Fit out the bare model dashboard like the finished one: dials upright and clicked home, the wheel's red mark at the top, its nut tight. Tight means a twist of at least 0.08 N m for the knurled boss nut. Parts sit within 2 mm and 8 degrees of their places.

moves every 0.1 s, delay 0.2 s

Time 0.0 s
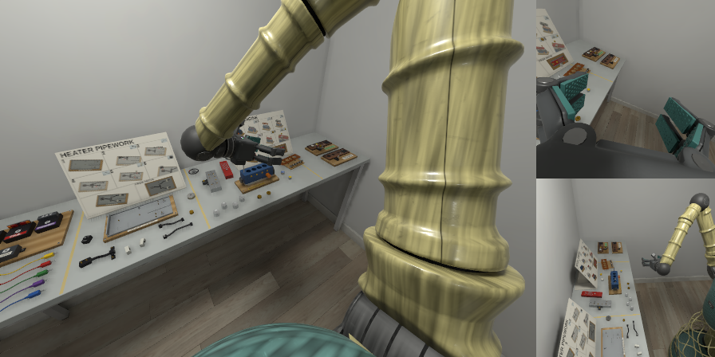C537 R497570384574539555562494422112e542467331

hold
B503500497
B512500488
B523500477
B535499466
R501501502 B545498455
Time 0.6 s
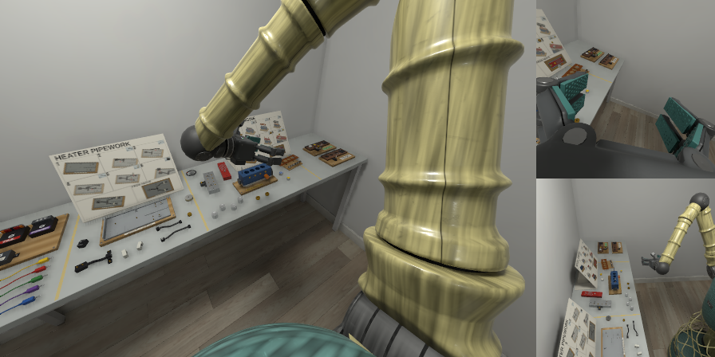C537 R497570384574539555562495422112e542467332

B552498448
B558497444
B562496439
B565496437
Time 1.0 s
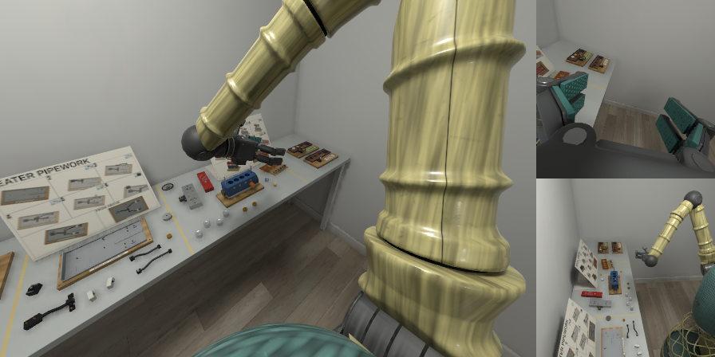C537 R497570384574539555562494422112e542467332

B565496439
B561497442
B556497446
B549498452
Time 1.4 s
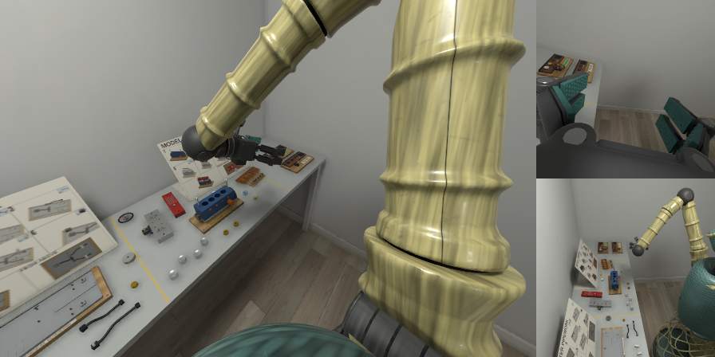C537 R497570384574539555562494422112e543467331

B542498460
B531499470
R500499498 B520499482
B508499493
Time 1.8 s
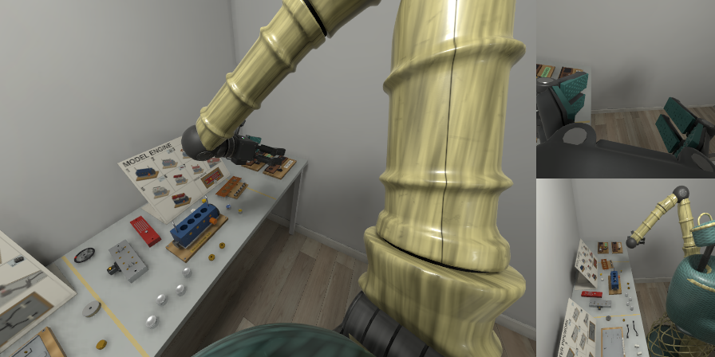C537 R497570383574539555562494421112e543467331

R498498497
hold
hold
hold
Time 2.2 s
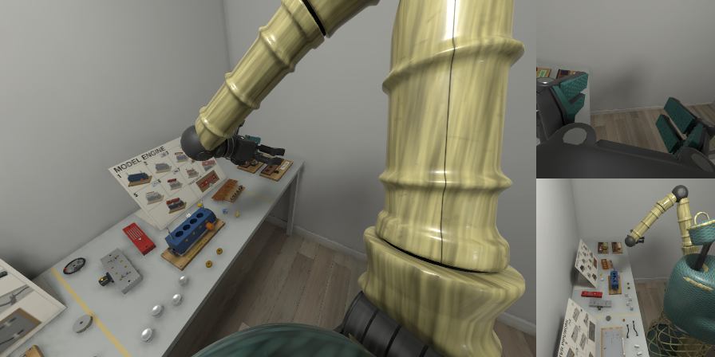C537 R496570384574539555562495422112e542467332

hold
hold
hold
hold
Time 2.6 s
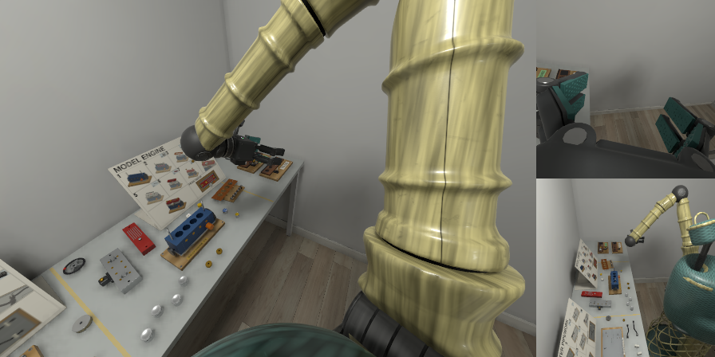C537 R497570384574539555562494422112e542467331

R497506500499503502460 B500500500
R492514500497507504460
R485526501495512508460e487515522
R480536501494516512467e485522531
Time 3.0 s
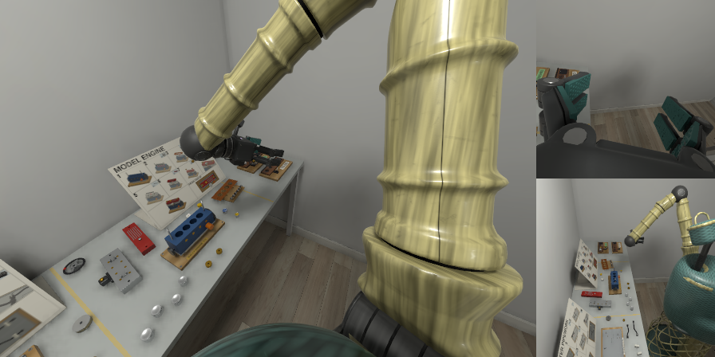C537 R495573384575542551558495419086e539469334

R477542502494520515500e485526534
R476545502495521516500e488528534
R475546501496521517500e492529532
R474546501497522517500e496529530
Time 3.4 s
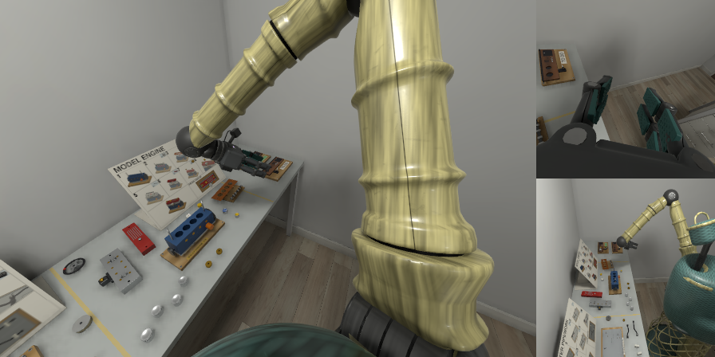C537 R486591384575561525533497406054e533480348

R474545501498522517500e499529529
R475545502500521518500e503528526
R475545502501521518500e505526523
R475545501502521518500e505526522
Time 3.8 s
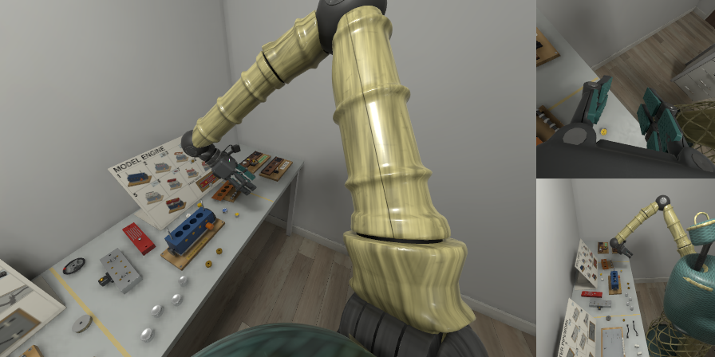C537 R474611385562579500501499400054e531492360

R477541502503519515500e505522518
R481537502503516513500e504519514
R487530501503511510500e503515510
R492524500502507506500e501511508
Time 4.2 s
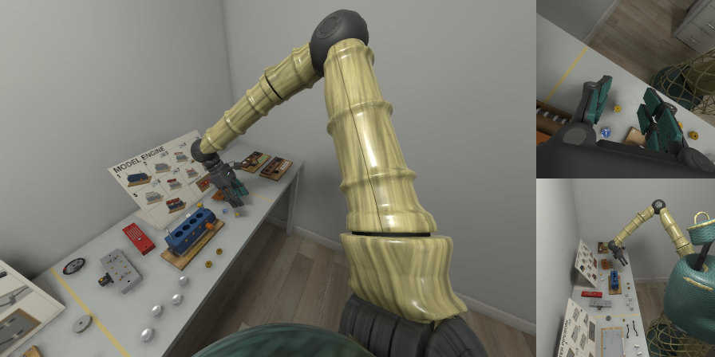C537 R464629386541590488473500404054e532502368

R496517500501503503500e499508506
R499514500
R500509500
R500505499
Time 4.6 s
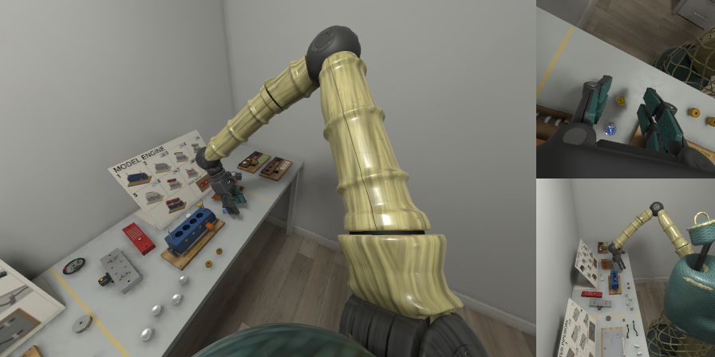C537 R462638386536593487467500406054e531506371

hold
hold
R500500500
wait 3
R502506500500500500479
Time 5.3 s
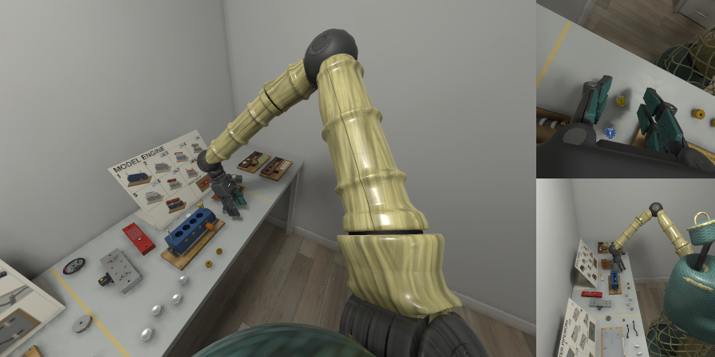C537 R462639386535593488467500406054e530507371

R504512500
R503515500
R501513500
R500509500
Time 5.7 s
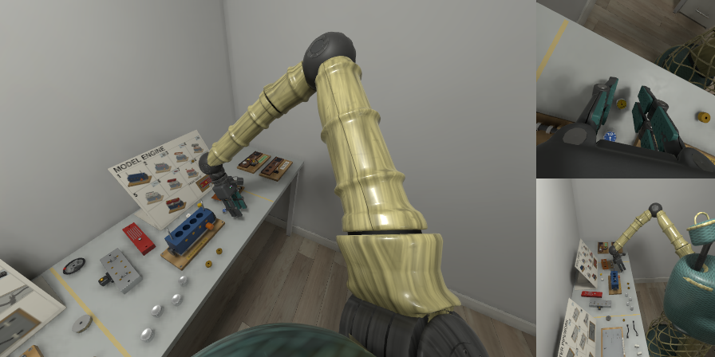C537 R464644386535593487467500406033e529509372

R500505500
R500503500
Re503503502
hold
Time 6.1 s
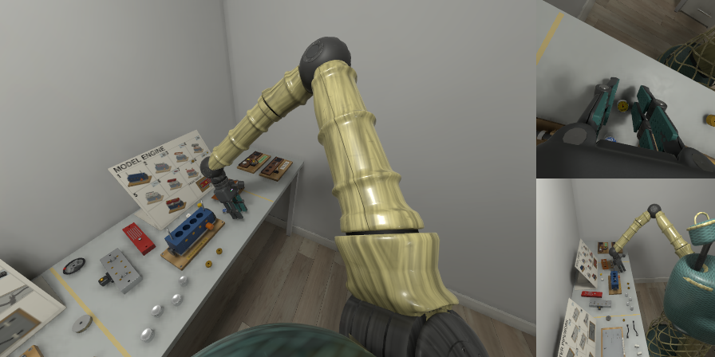C537 R464647386536593487467500406033e528510373

R500499499500500500467
hold
hold
R500500500
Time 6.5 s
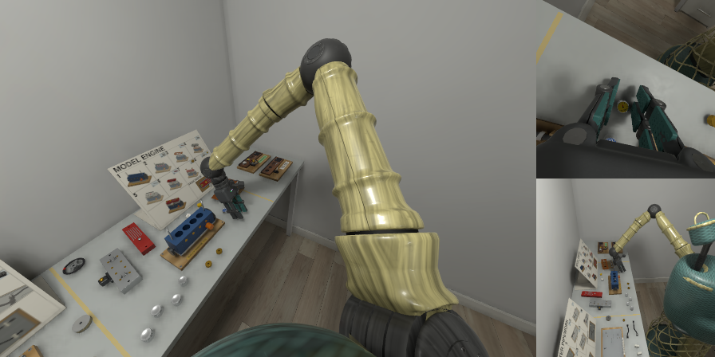C537 R464647386536593487467500406019e529511373

hold
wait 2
R500495500
R500489500
R500481501500499500500
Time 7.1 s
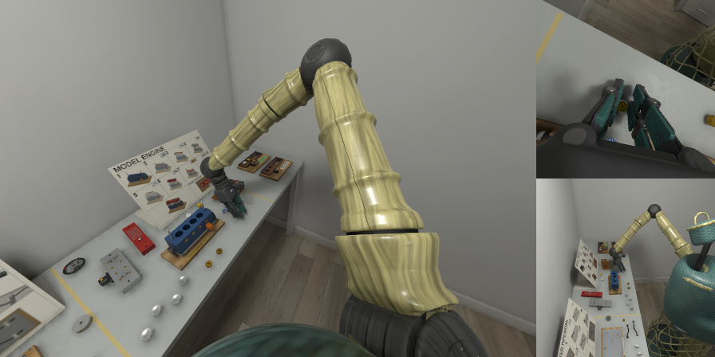C537 R464647386536593487467500406019e529510373

R502476505500496500500
R506477517500489500500e514492496
R511482529500481500500e516498500
R514487539500475500500e517500501
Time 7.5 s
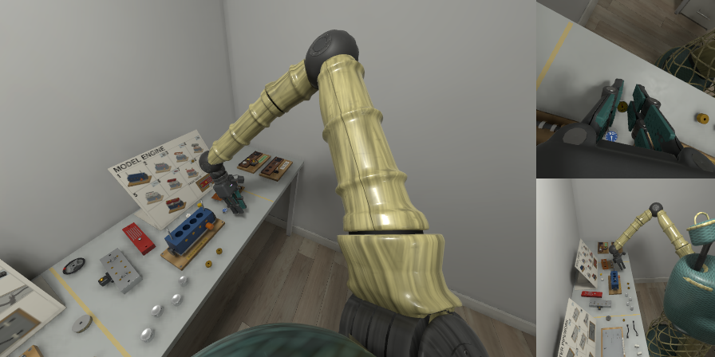C537 R465638388536593489472500404019e534506371

R516490542500472500500e518502501
R515492542501471500500e519503502
R514494541501471500500e519504502
R514497540501470500500e520505502
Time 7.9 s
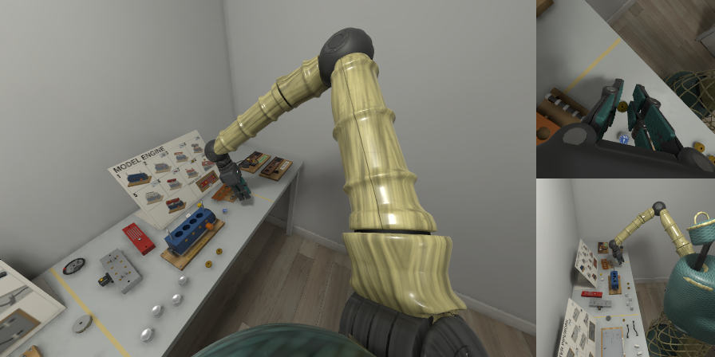C537 R471632405537593503510499400019e542507372

R514500539501470500500e522507503
R513499538501470500500e524508503
R513499538500470500500e526509502
R513499538500470500500e527510502
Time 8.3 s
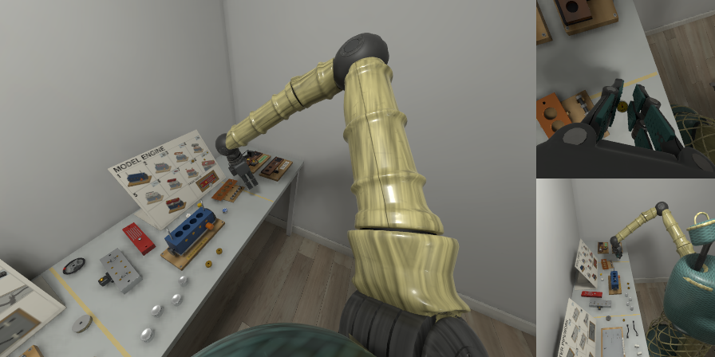C537 R477631423532593519552500415019e552510373

R514499539501470500500e529511502
R513500538501470500500e530513502
R513500538500470501500e532515501
R513499538500470501500e531517501
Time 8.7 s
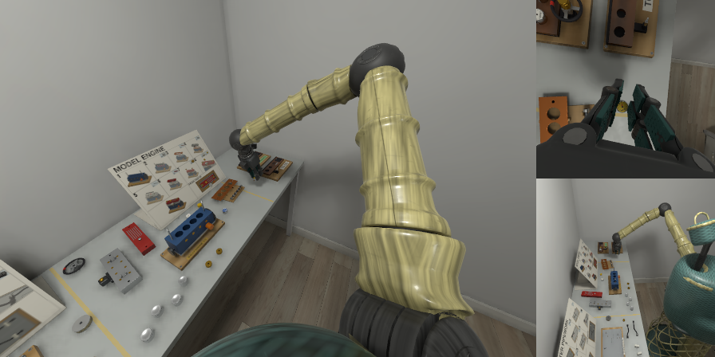C537 R483631440521593531584499446019e564515374

R513499538501470500500e530519501
R512500537501470500500e528521502
R512499537500470501500e527523502
R512498538500470501500e525525503
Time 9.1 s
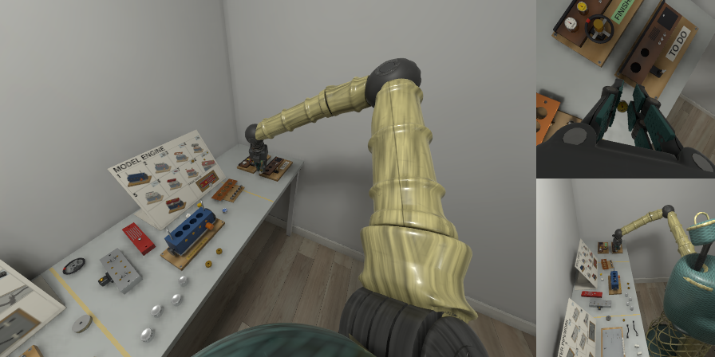C537 R489630456505593537599499488019e576523375

R513500537501470501500e521527504
R511501534501473501500e516526504
R509502529500477501500e510525505
R507505521500482500500
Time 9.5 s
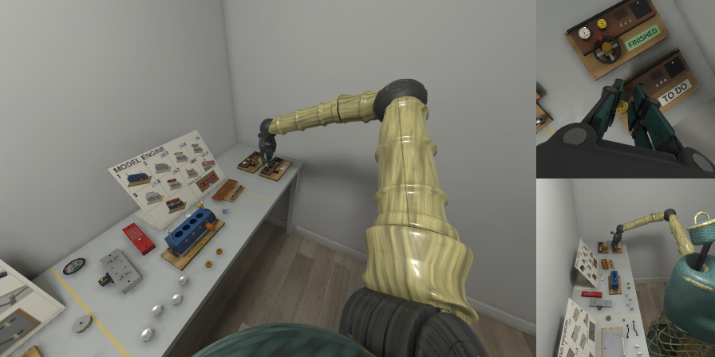C537 R495630473488593535595500533019e585535376

R504509514501488500500
R502512507501494500500
R500513501
R499509499
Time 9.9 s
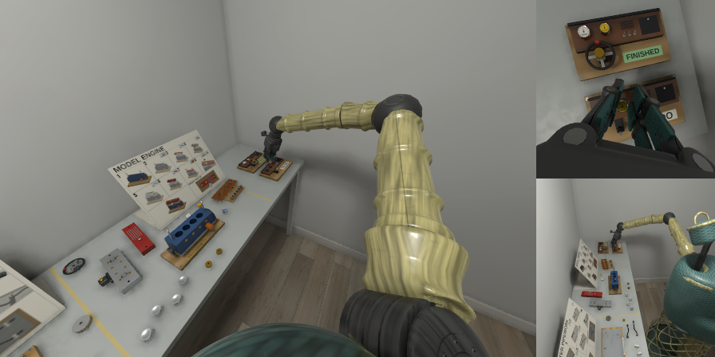C537 R498634481480593531584500554019e586542378

R499506499
hold
hold
hold
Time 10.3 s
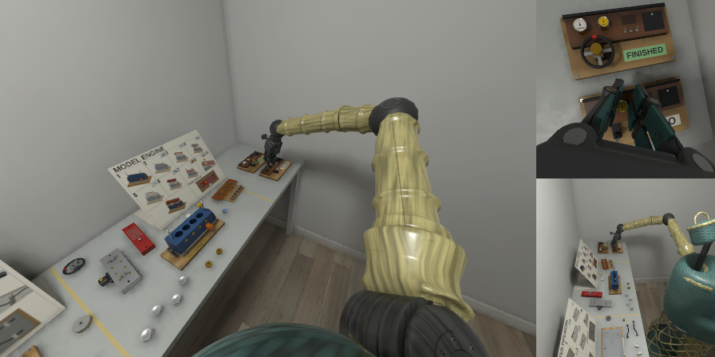C537 R498638481480593531584500554019e585543379

hold
hold
R499498499
hold
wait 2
